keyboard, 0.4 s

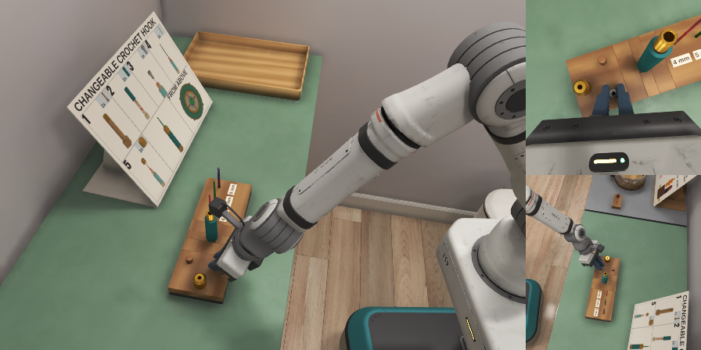R -54 740 451, -48 85 21, 41 0 91, 12. Camera 1590, 4 73 68, 100 -5 0

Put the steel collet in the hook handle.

> r41 w2 k1 l3 x12
